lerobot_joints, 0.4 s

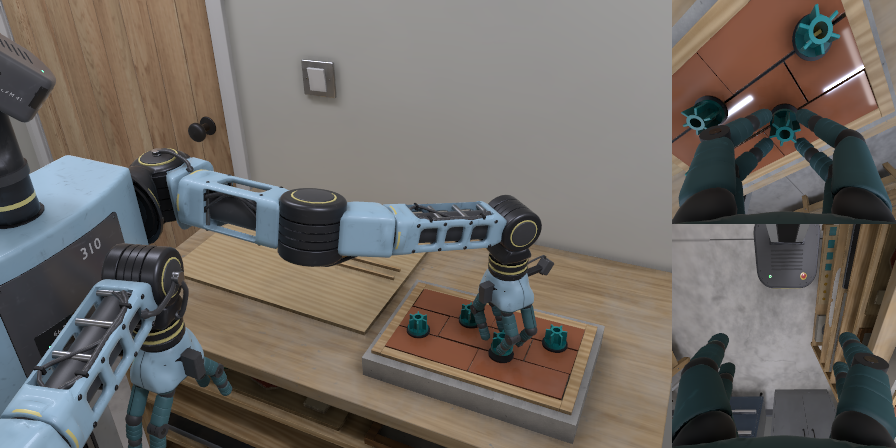R joints 92 23 -80 128 98 -97 15, 284 -21 211, 0 0 -100, 0 100 0, 112, tips 19 -66 131, 19 66 131, -19 66 131, -19 -66 131. L joints 91 -9 104 57 -98 -78 98, 571 423 91, 0 0 -100, 82 -57 0, 24, tips 19 20 131, 19 -20 131, -19 -20 131, -19 20 131. Torso joints 746. Base. Camera 770 -417 832, -44 73 -52, 88 47 -7
{"right_j1.pos": 92.3, "right_j2.pos": 23.4, "right_j3.pos": -79.9, "right_j4.pos": 127.8, "right_j5.pos": 98.4, "right_j6.pos": -97.4, "right_j7.pos": 15.1, "right_grip.pos": 100, "right_thumb_x.pos": 18.6, "right_thumb_y.pos": -65.8, "right_thumb_z.pos": 131.2, "right_index_x.pos": 18.6, "right_index_y.pos": 65.7, "right_index_z.pos": 131.2, "right_middle_x.pos": -18.6, "right_middle_y.pos": 65.7, "right_middle_z.pos": 131.2, "right_ring_x.pos": -18.6, "right_ring_y.pos": -65.7, "right_ring_z.pos": 131.2, "left_j1.pos": 90.7, "left_j2.pos": -8.6, "left_j3.pos": 104.4, "left_j4.pos": 57.0, "left_j5.pos": -98.3, "left_j6.pos": -78.3, "left_j7.pos": 98.1, "left_grip.pos": 21, "left_thumb_x.pos": 18.8, "left_thumb_y.pos": 19.7, "left_thumb_z.pos": 131.1, "left_index_x.pos": 18.6, "left_index_y.pos": -20.2, "left_index_z.pos": 130.8, "left_middle_x.pos": -18.6, "left_middle_y.pos": -19.9, "left_middle_z.pos": 130.9, "left_ring_x.pos": -18.6, "left_ring_y.pos": 20.2, "left_ring_z.pos": 131.3, "t1.pos": 745.9, "forward.pos": 0.0, "left.pos": 0.0, "turn_left.pos": 0.0}

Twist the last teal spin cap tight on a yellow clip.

{"right_j1.pos": 92.6, "right_j2.pos": 23.3, "right_j3.pos": -79.4, "right_j4.pos": 127.6, "right_j5.pos": 99.1, "right_j6.pos": -97.8, "right_j7.pos": 15.1, "right_grip.pos": 100, "right_thumb_x.pos": 18.6, "right_thumb_y.pos": -65.8, "right_thumb_z.pos": 131.2, "right_index_x.pos": 18.6, "right_index_y.pos": 65.7, "right_index_z.pos": 131.2, "right_middle_x.pos": -18.6, "right_middle_y.pos": 65.7, "right_middle_z.pos": 131.2, "right_ring_x.pos": -18.6, "right_ring_y.pos": -65.7, "right_ring_z.pos": 131.2, "left_j1.pos": 91.3, "left_j2.pos": -8.6, "left_j3.pos": 104.7, "left_j4.pos": 57.1, "left_j5.pos": -98.9, "left_j6.pos": -78.5, "left_j7.pos": 140.4, "left_grip.pos": 14, "left_thumb_x.pos": 18.8, "left_thumb_y.pos": 14.7, "left_thumb_z.pos": 131.1, "left_index_x.pos": 18.6, "left_index_y.pos": -16.2, "left_index_z.pos": 130.8, "left_middle_x.pos": -18.6, "left_middle_y.pos": -14.9, "left_middle_z.pos": 130.9, "left_ring_x.pos": -18.6, "left_ring_y.pos": 14.2, "left_ring_z.pos": 131.3, "t1.pos": 741.8, "forward.pos": 0.0, "left.pos": 0.0, "turn_left.pos": 0.0}
